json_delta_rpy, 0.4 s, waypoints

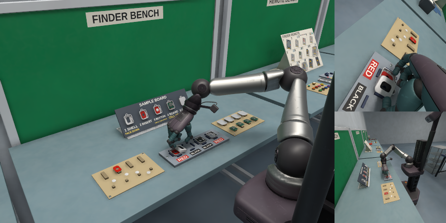R 438 136 36, 0 0 -100, 0 100 0, 30, tips 15 16 107, 16 77 108, 6 44 75, -10 40 66, -21 39 60. Base. Camera -222 682 625, 72 -53 -46, -60 -80 -1

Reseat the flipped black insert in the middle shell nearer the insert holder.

{"arm": {"position": {"x": 0.1, "y": -5.7, "z": -18.3}, "rotation": {"roll": 0.0, "pitch": -0.1, "yaw": 0.0}, "thumb": {"thumb_x": -0.1, "thumb_y": -0.2, "thumb_z": 0.0}, "index": {"index_x": 0.0, "index_y": 0.3, "index_z": 0.3}, "middle": {"middle_x": 0.0, "middle_y": 0.0, "middle_z": 0.3}, "ring": {"ring_x": -0.1, "ring_y": 0.8, "ring_z": 0.0}, "little": {"little_x": 0.3, "little_y": 0.0, "little_z": 0.2}}, "base": {"forward": 0.0, "left": 0.2, "turn_left": 0.0}}
